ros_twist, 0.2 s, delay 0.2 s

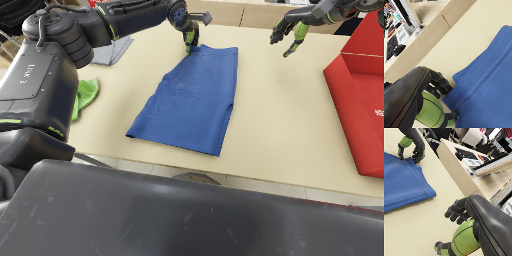R 577 -210 117, 6 4 -100, 85 53 7, 50, tips 15 14 125, 21 79 126, 4 79 125, -13 80 122, -28 82 109. L 666 98 15, -1 -1 -100, -97 24 1, 40, tips 15 -20 124, 21 -74 125, 4 -76 125, -12 -73 121, -28 -75 109. Base. Head 9 63. Camera 84 8 427, 45 7 -89, 15 -99 0

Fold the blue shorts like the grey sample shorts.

right_twist: {linear: {x: 0.000, y: 0.000, z: 0.000}, angular: {x: 0.00, y: 0.00, z: 0.00}}
right_gripper: {position: 0.050}
right_thumb: {thumb_x: 0.000, thumb_y: 0.000, thumb_z: 0.000}
right_index: {index_x: 0.000, index_y: 0.000, index_z: 0.000}
right_middle: {middle_x: 0.000, middle_y: 0.000, middle_z: 0.000}
right_ring: {ring_x: 0.000, ring_y: 0.000, ring_z: 0.000}
right_little: {little_x: 0.000, little_y: 0.000, little_z: 0.000}
left_twist: {linear: {x: -0.001, y: -0.001, z: -0.002}, angular: {x: 0.00, y: 0.00, z: 0.00}}
left_gripper: {position: 0.028}
left_thumb: {thumb_x: 0.001, thumb_y: -0.005, thumb_z: -0.002}
left_index: {index_x: 0.000, index_y: 0.009, index_z: 0.000}
left_middle: {middle_x: 0.000, middle_y: 0.001, middle_z: 0.000}
left_ring: {ring_x: 0.000, ring_y: 0.008, ring_z: 0.000}
left_little: {little_x: 0.000, little_y: 0.007, little_z: 0.000}
cmd_vel: {linear: {x: 0.000, y: 0.000}, angular: {z: 0.00}}
head: {pan: 0.00, tilt: 0.00}
